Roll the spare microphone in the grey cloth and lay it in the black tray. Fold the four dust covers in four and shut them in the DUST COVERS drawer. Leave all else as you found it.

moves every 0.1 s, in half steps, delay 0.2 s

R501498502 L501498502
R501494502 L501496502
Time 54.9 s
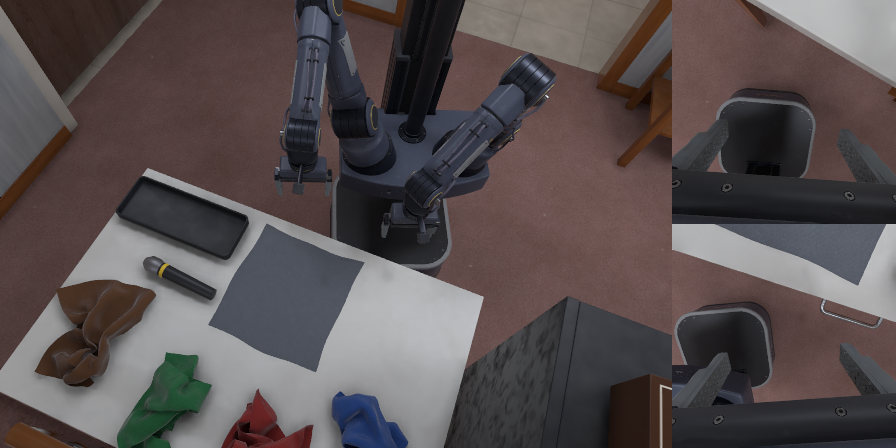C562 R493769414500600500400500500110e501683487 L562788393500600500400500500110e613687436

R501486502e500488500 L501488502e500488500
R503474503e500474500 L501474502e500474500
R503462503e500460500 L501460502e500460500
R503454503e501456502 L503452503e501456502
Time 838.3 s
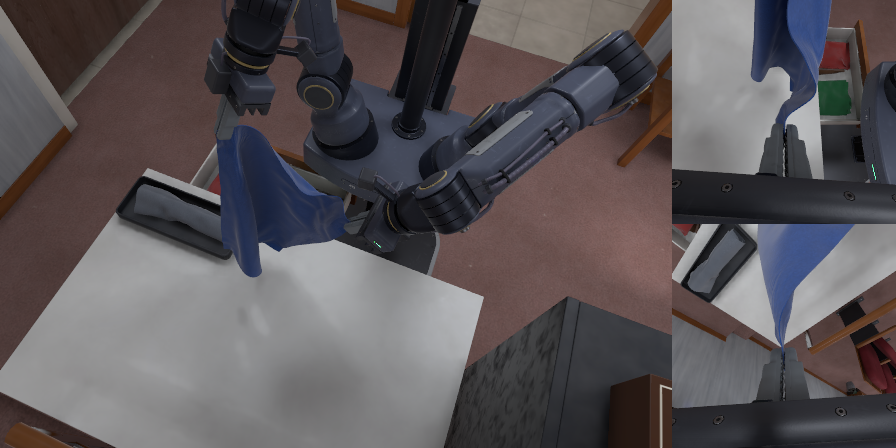C562 R464651367465591480544497410002e494619454 L517688348452584525545500589002e607624380

R494516530508532486500 L516472513491498482500
R496518529502532484500 L515474516491498482500
R498520529500532483500 L515474516491496482500
R498520529500532483500 L515476518493496481500
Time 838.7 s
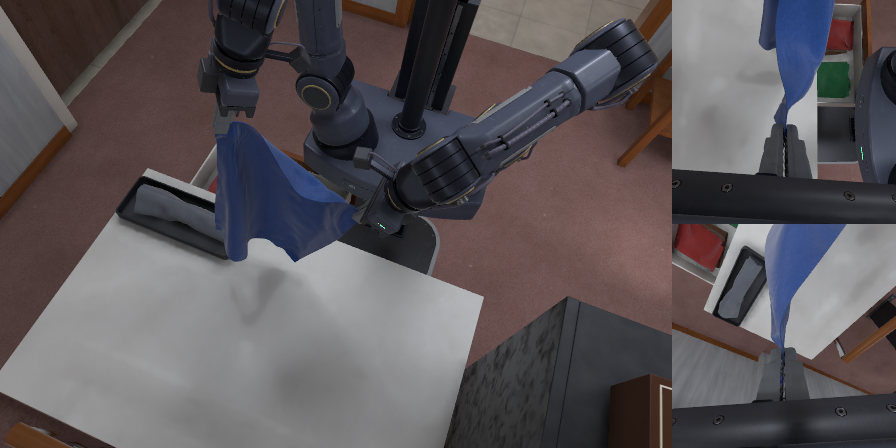C562 R462655372471595492523499403002e497618451 L520683350462591518543500590002e607623383

R498522529500532483500 L515476518493496481500
R500524528500532483500e479504512 L515476518493498481500
R500526528500534483500 L515474518491498482500
R501526525500532483500 L515476518491496482500
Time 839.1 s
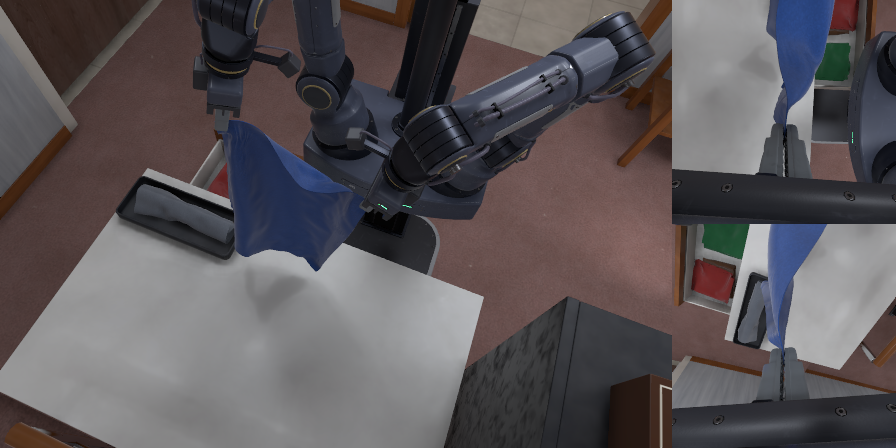C562 R462660378481598497500497400002e494618453 L523678353474596512541499591002e606622385

R503528525500532483500 L516476519493496481500
R504530526498532484500 L517476521492498479500
R506530526498532484500 L515476522492498479500
R508526525499530486500 L514478520491496482500
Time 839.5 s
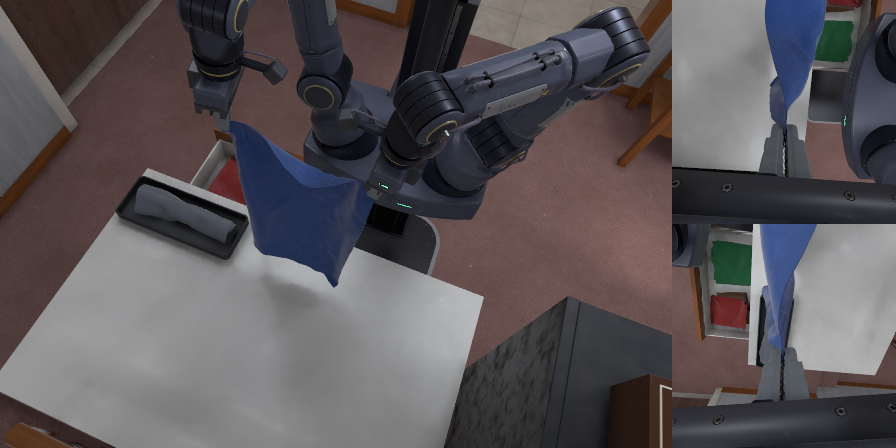C562 R462666382493600500477498403002e490619456 L526673357487599506539500592002e605621387

R505516518501520491500
L506494504499500496500
hold
R503498501500500500500
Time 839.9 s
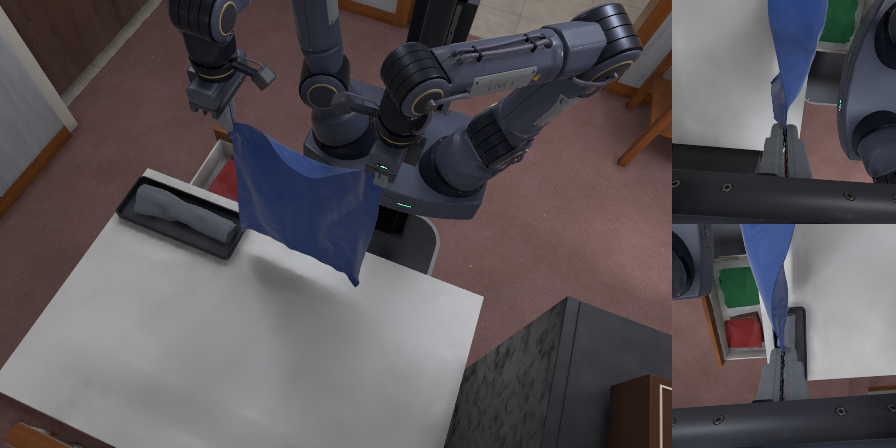C562 R462670386500600500463500407002e493619457 L528670359495600502537500593002e603621388

L501500504
hold
hold
R503500503
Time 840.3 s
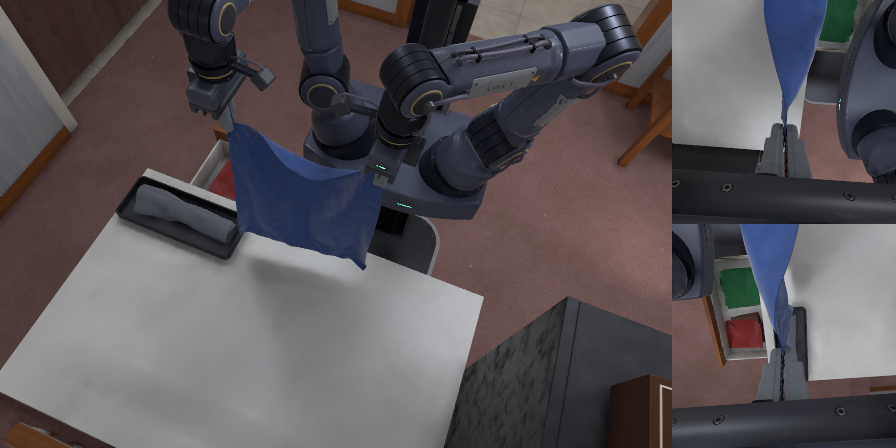C562 R462669385500600500463500407002e493619457 L528670359495600502538500593002e603621387

hold
hold
R503498501
hold
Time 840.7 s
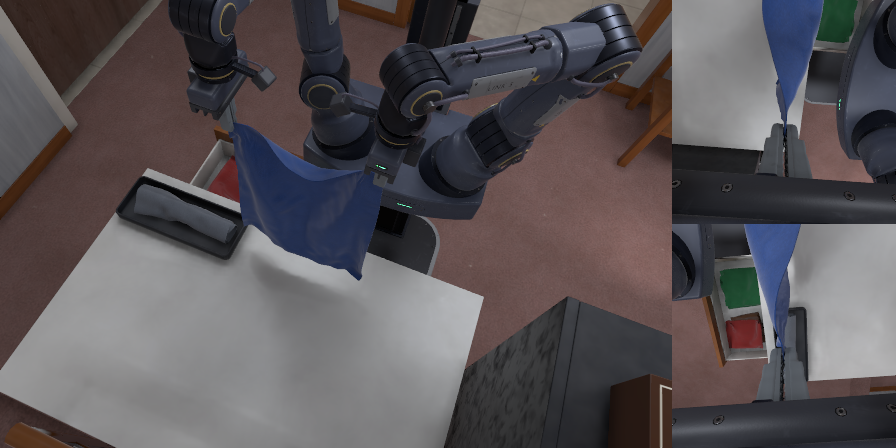C562 R463670385500600500463500407002e493619457 L528670359495600502538500593002e603621387

hold
hold
hold
hold
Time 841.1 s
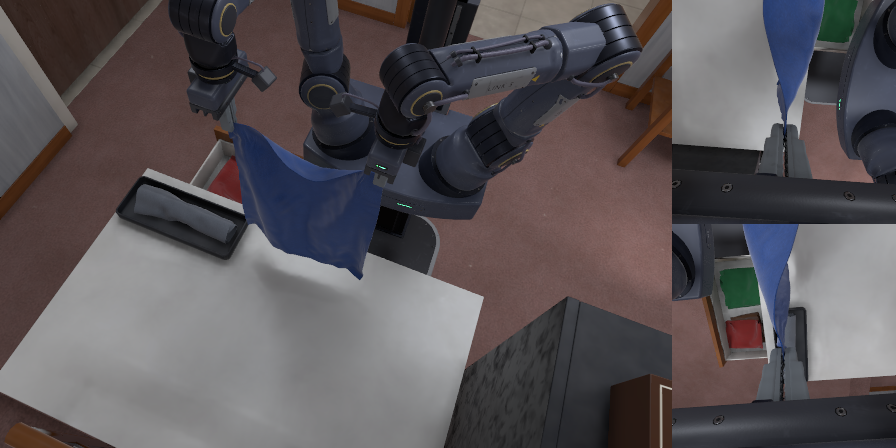C562 R463670385500600500463500407002e493619457 L528670359495600502538500593002e603621387

hold
hold
hold
hold
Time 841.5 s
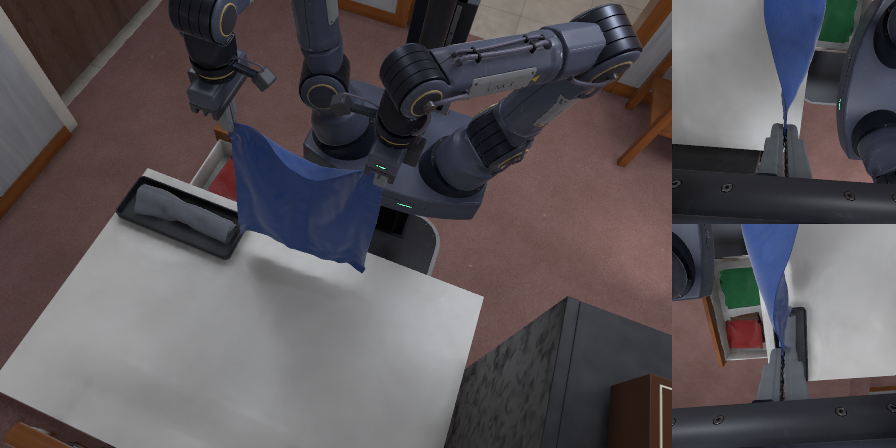C562 R463670385500600500463500407002e493619457 L528670359495600502538500593002e603621387

hold
hold
hold
hold
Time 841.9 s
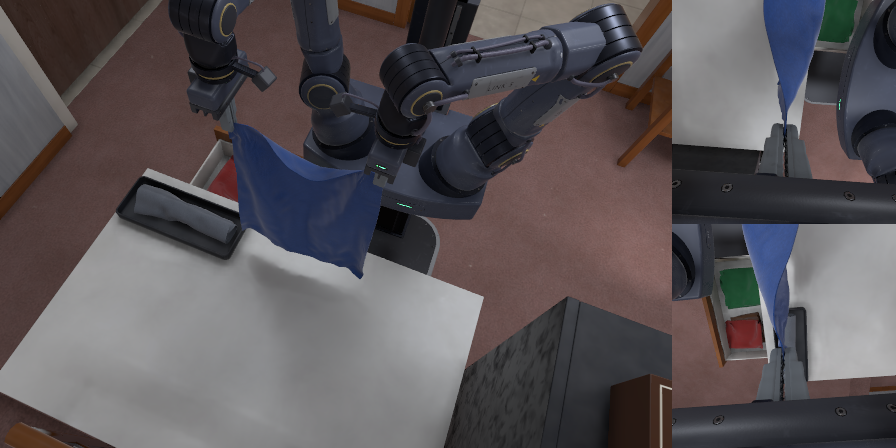C562 R463670385500600500463500407002e493619457 L528670359495600502538500593002e603621387

hold
hold
hold
hold
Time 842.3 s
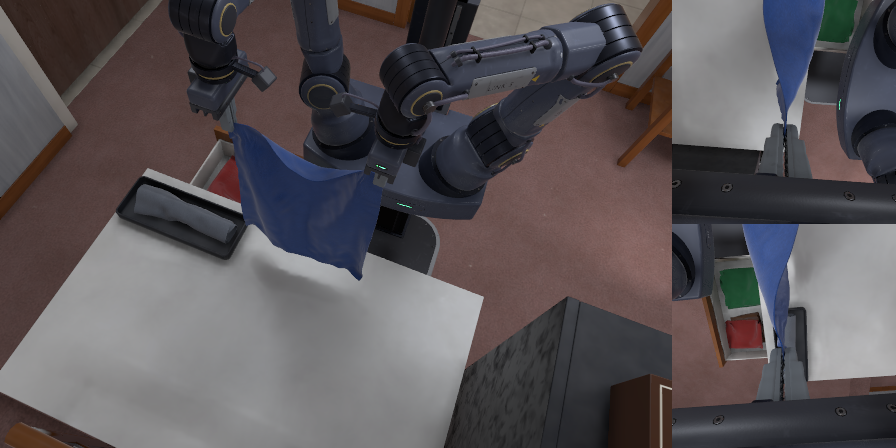C562 R463670385500600500463500407002e493619457 L528670359495600502538500593002e603621387

hold
hold
hold
hold
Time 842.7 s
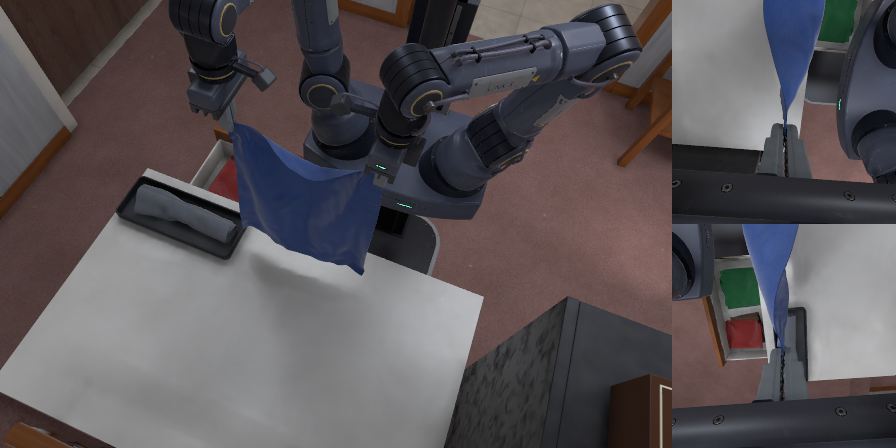C562 R463670385500600500463500407002e493619457 L528670359495600502538500593002e603621387

hold
hold
hold
hold
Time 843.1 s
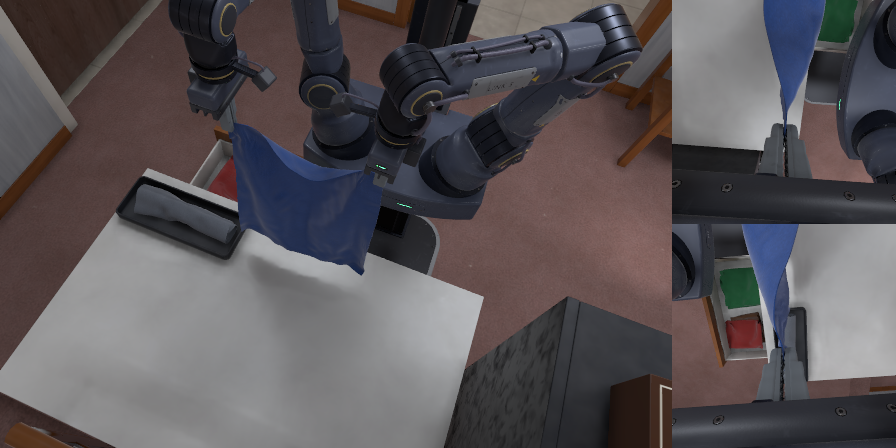C562 R463670385500600500463500407002e493619457 L528670359495600502538500593002e603621387

hold
hold
hold
hold
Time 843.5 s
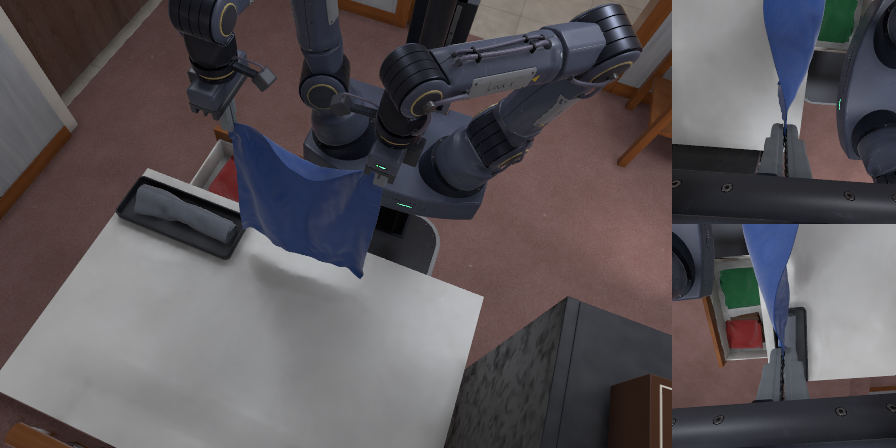C562 R463670385500600500463500407002e493619457 L528670359495600502538500593002e603621387

hold
hold
hold
hold
